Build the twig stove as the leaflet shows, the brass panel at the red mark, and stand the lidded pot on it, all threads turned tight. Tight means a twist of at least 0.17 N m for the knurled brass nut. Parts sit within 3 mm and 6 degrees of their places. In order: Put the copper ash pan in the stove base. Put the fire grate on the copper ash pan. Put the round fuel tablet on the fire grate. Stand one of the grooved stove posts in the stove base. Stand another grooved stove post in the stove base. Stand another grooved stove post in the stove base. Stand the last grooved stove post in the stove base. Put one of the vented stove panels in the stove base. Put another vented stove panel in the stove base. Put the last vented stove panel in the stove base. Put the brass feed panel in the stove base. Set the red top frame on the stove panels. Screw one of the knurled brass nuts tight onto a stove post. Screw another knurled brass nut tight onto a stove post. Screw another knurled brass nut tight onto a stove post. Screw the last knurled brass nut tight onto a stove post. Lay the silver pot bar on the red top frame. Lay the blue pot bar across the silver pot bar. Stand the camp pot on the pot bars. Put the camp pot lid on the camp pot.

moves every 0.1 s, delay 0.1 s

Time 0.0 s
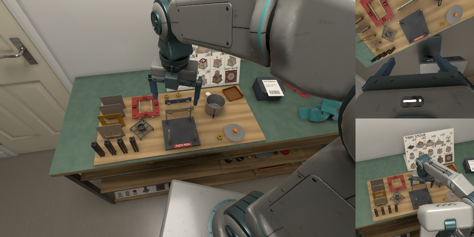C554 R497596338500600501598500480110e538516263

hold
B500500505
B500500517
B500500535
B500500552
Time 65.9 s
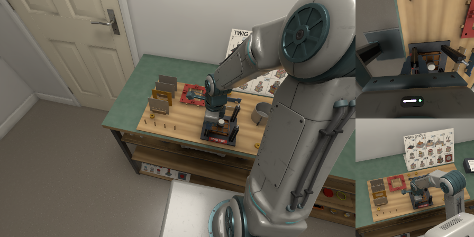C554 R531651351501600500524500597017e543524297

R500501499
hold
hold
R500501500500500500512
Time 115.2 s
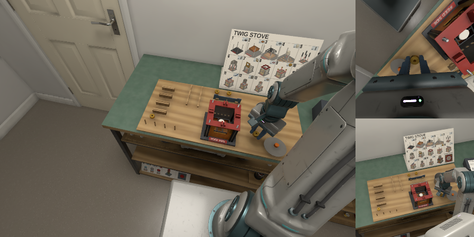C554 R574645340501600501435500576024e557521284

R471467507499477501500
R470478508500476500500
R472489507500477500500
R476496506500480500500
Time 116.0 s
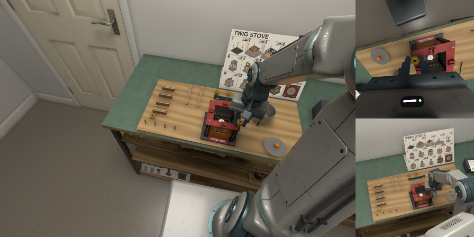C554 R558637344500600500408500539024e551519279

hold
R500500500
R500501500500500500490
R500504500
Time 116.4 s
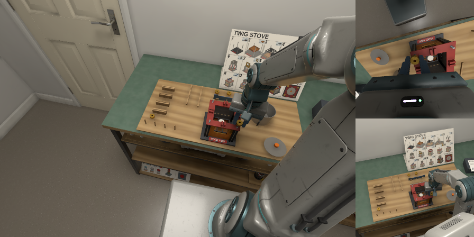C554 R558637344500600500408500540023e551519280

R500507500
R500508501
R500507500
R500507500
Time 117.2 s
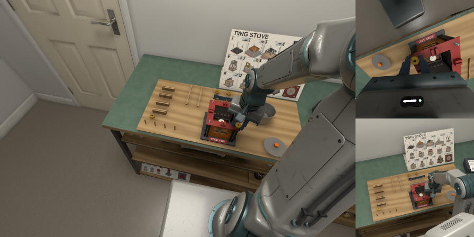C554 R558642344500600500425500566023e552520283

R500502500500558500500
R500502500500558500500
R500502500500558500500
R500502500500559500500
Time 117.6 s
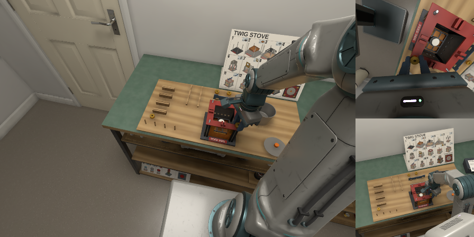C554 R558642344500600501498499600023e550520283

R500502500500559500500
R500502500500558500500
R500502500500558500500
R501502500500558500500
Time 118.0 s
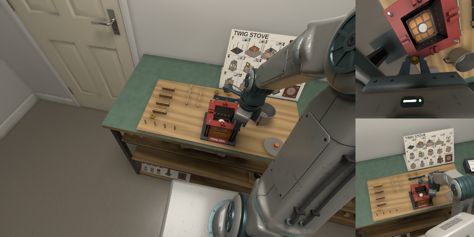C554 R558642344500600501573499568023e548519284

R501502500500559500500
R501501500500559500500
R501501500500558500500
R501501500500558500500
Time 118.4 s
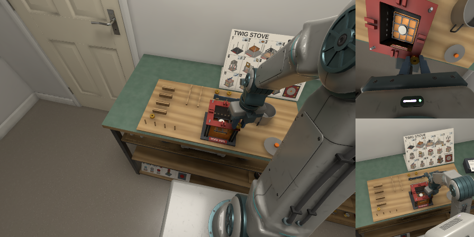C554 R558642344500600500600500492023e546519284

R501501500500559500500
R501501500500559500500
R501501500500558500500
R501501500500558500500
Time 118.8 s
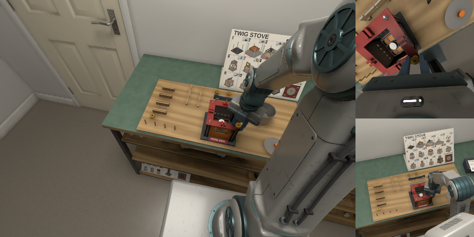C554 R558642344500600500561500420023e544519285

R501501500500559500500
R501501500500559500500
R501501500501558500500
R501501500501558500500
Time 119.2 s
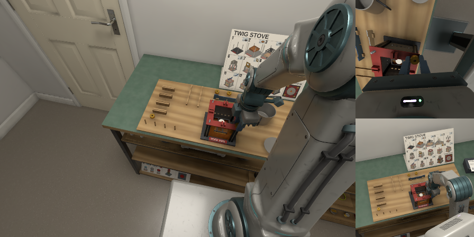C554 R558642344500600500481500402023e542520285

R501501500500558500500
R501501500500559500500
R501501500500559500500
R501501500500558500500
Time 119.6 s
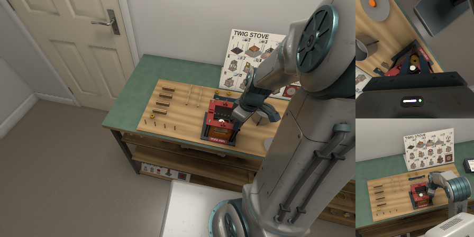C554 R558642344500600500415500448023e540520285

R501501500500554500510
R501501500500535500500
R501501500500514500500
hold
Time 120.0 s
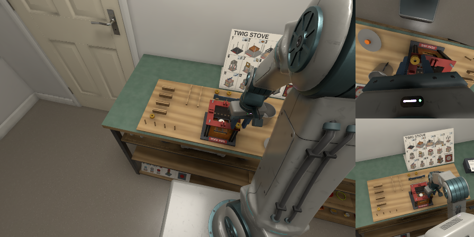C554 R558642344500600500400500497033e539520286

R500500500500497499500
R500500500500477499500
R500500500500456500500
R501499500500445500500
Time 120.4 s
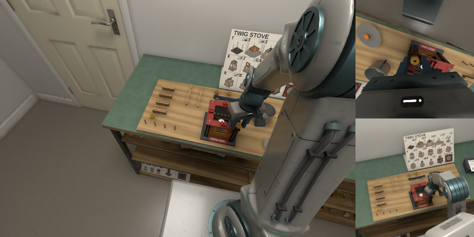C554 R558642344501600500406501466033e540520286

R500500500500442500500
R499500500500442500500
R500500500499442500500
R500500500499443500500
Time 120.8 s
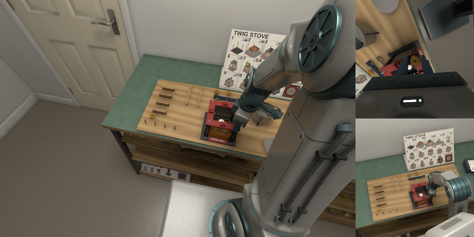C554 R558642344501600501462501407033e542520285

R500500500500443500500
R500500500500442500500
R500500500500442500500
R500500500499443500500
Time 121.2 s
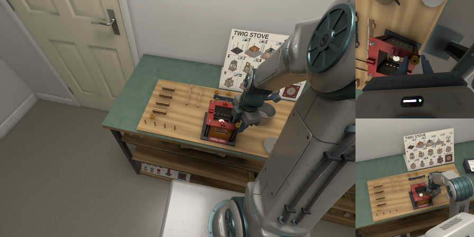C554 R558642344501600501543500410033e544520285

R500500500499443500500
R500500500500442500500
R500500500500442500500
R500500500500442500500
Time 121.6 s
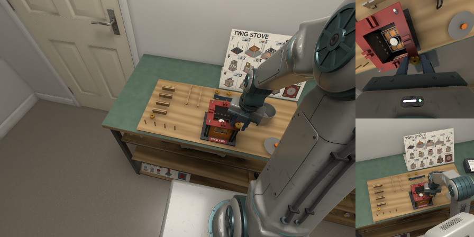C554 R558642344501600501596500472033e546520284

R500500500500443500500
R500500500500443500500
R500500500500442500500
R500500500500442500500
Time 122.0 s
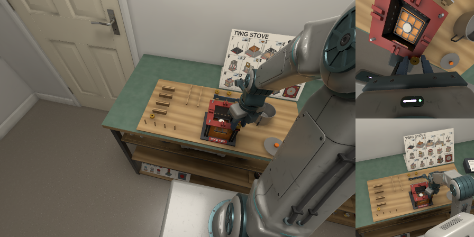C554 R558642344500600501585499552033e548520284

R501500500500443500500
R500500500500443500500
R500500500500442499500
R500500500500442499500
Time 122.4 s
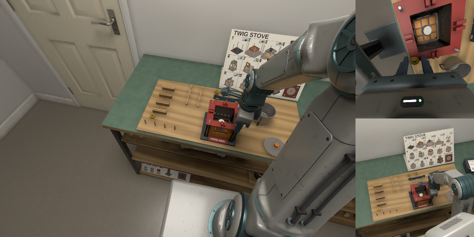C554 R558642344500600501519499598033e550520284

R500500500500443500500
R500500500500443500500
R500500500500442500500
R500500500500442500500
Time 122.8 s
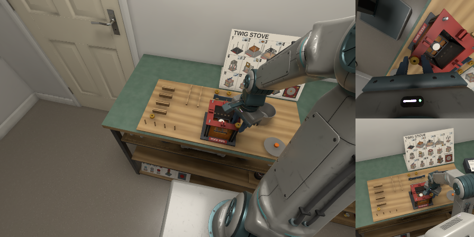C554 R558642344501600501440500580033e552520283

R501499500500446500466
R500499500500466500500
R500499500500487500500
hold
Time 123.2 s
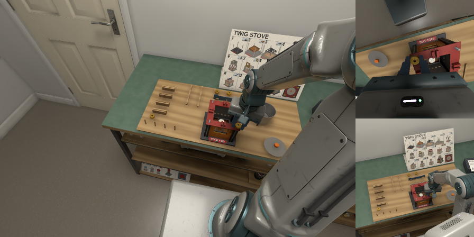C554 R558642344501600500408500539024e553520283

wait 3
R500498500
hold
hold
R500498500500523500500
R500498500500546500500
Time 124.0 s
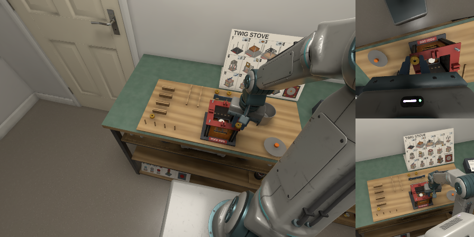C554 R558642344500600500413500550023e553520283

R500498500500557500500
R500498500500558500500
R500498500500558500500
R500498500500557500500
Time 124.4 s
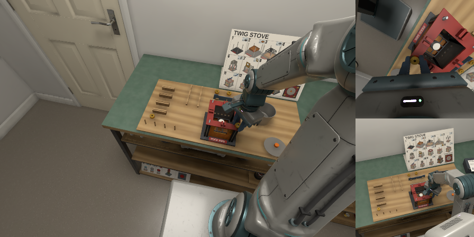C554 R558642344500600500479500598023e551520284

R500498500500557500500
R500498500500558500500
R500498500500558500500
R500498500500558500500
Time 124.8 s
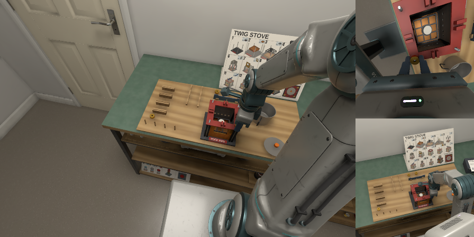C554 R558642344500600500558500581023e549520284

R500498500500558500500
R500498500500558500500
R500498500500557500500
R500497501500557500500
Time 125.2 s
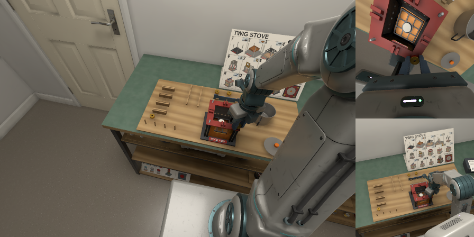C554 R558642343500600500599500512023e547520284

R500497501500558500500
R500497501501558500500
R500497501501558500500
R501497501500557500500
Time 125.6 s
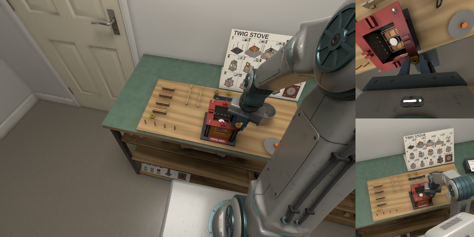C554 R558642344500600500575500434023e545520284

R501497500500557500500
R501497500500558500500
R501497500500558500500
R501497500500558499500
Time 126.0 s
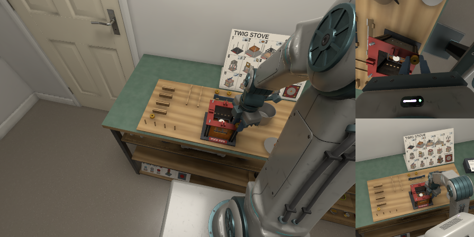C554 R558642344500600500502500400023e543520285

R501497500500558499500
R501497500501558500500
R501497500501557500500
R501497500500557500500
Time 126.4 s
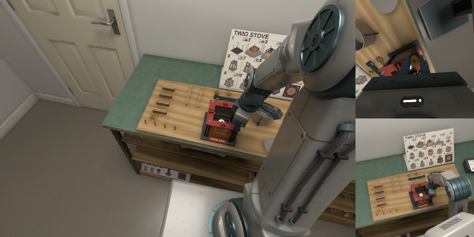C554 R558642344500600501427500432023e541520285

R501497500500558500500
R501497500500554499510
R501497500500535499500
hold
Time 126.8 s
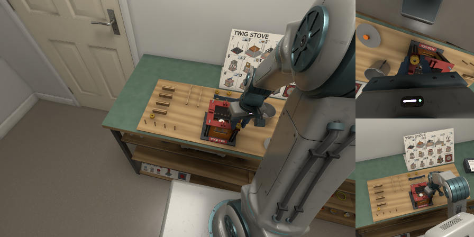C554 R558642344501600500400501496033e539520285

R500500499500502500500
R500500499500496500500
R500500499500477500500
R500500500500455500500
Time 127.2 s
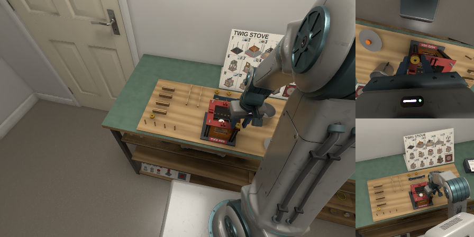C554 R558641344501600501401501485033e540520285

R500500500500444500500
R500500500500442500500
R499500500499443500500
R500500500499443500500
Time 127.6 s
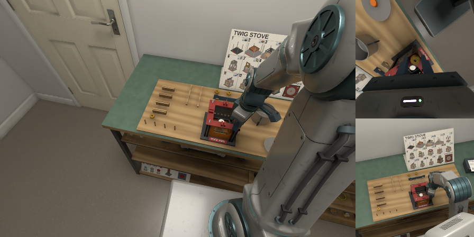C554 R558642344500600501444501417033e542520285

R500500500500442500500
R500500499500442500500
R500500500500443500500
R500500500500443500500
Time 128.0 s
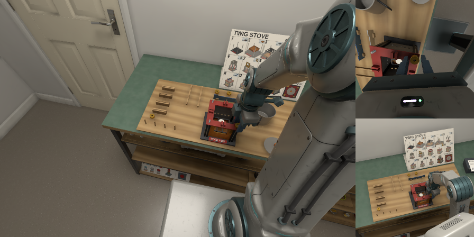C554 R558642344501600501523501403033e544519284

R500500500500442500500
R500500500500442500500
R500500500499442500500
R500500500499442500500
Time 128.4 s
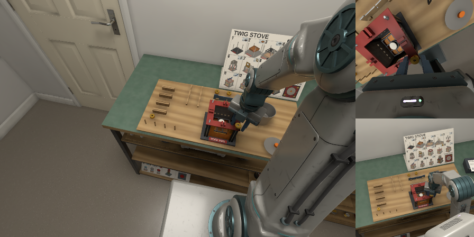C554 R558642344500600501588500452033e546519284

R500500500500443500500
R500500500500443500500
R500500500500442500500
R500500500500442500500
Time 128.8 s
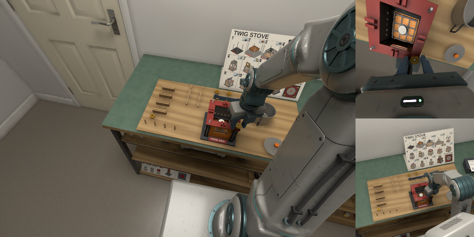C554 R558642344500600500594500533033e547519284

R500500500500443500500
R500500500500443500500
R500500500500442500500
R500499500500442500500
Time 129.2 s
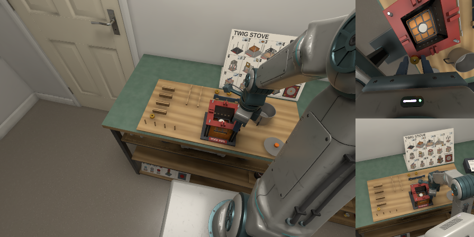C554 R558642344500600500539500592033e549520284

R500499500500442500500
R500500500500443500500
R500500500500443500500
R500500500500442500500
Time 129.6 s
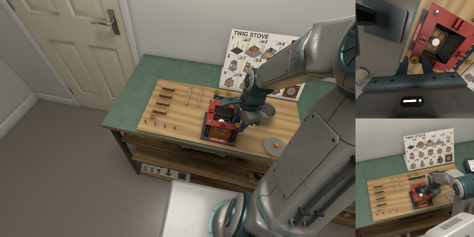C554 R558642344500600500458500591033e551520283

R500500500501442500500
R500500500500446500500
R500500500500466500500
R500500500500487500500
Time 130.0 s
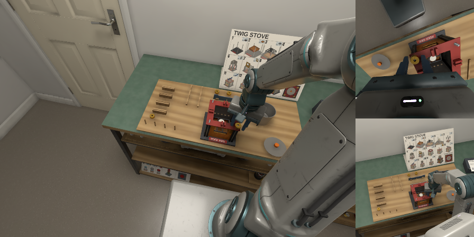C554 R558642344501600500409501541033e553520283

hold
R500500500500500500466
hold
R500501500
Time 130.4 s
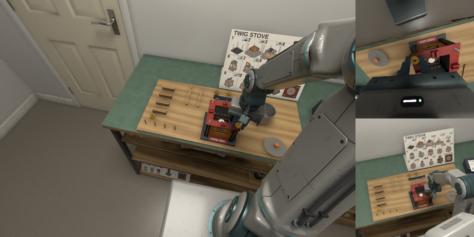C554 R558642344501600500408501539024e553520283

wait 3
R500501500500524500500
R500501500500547500500
R500501500500557500500
R500501500500558500500
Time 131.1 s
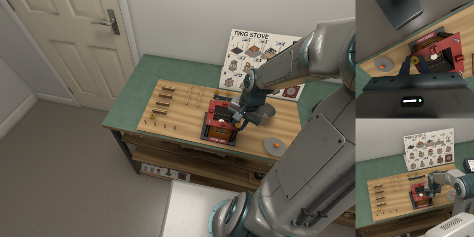C554 R558642344501600500432500573024e552520283

R500501500500559500500
R500501500500559500500
R500501500500558500500
R500501500500558500500
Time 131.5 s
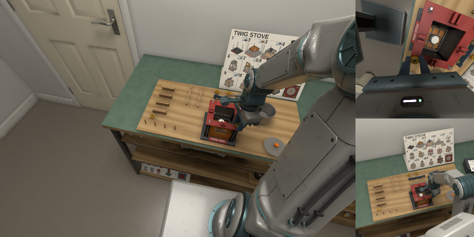C554 R558642344501600500509500600024e550520284

R500500500501559500500
R500500500501559500500
R500500500500558500500
R500500500500558500500
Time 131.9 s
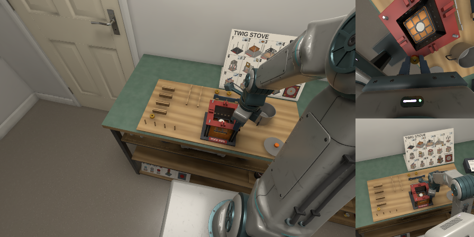C554 R558642344500600500580500560024e548519284

R500500500500558500500
R500500500500557500500
R500500500500557500500
R500500500500558500500
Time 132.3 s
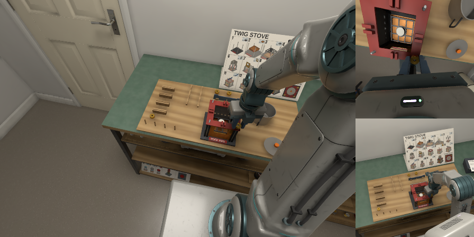C554 R558642344500600500598500481024e546519284

R500500500500558500500
R500500500500558500500
R500500500500558500500
R501500500500558500500
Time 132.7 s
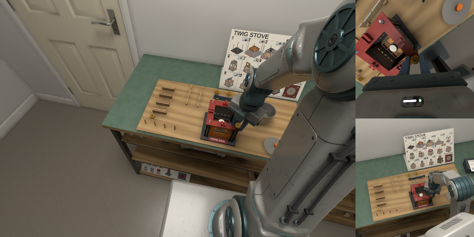C554 R558642344500600500551500414024e544519284

R501500500500557500500
R501500500500557500500
R501500500500558500500
R501500500500558500500
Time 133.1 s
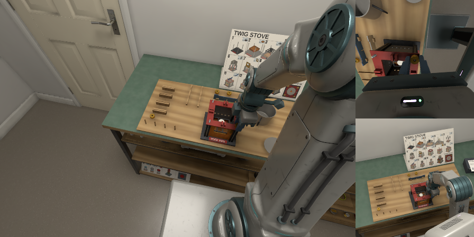C554 R558642344500600500471500404024e542520285

R501500500500558500500
R501500500500558500500
R501500500500557500500
R501500500500553500510
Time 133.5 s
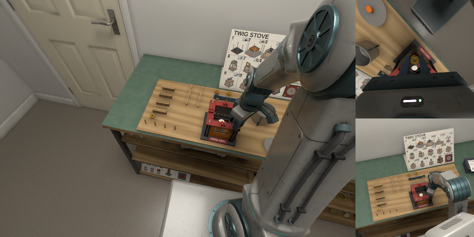C554 R558642344500600500409500458024e540520285

R501500500500535500509
R500500500500510500500
R500500500500479499500
R500500500500455499500
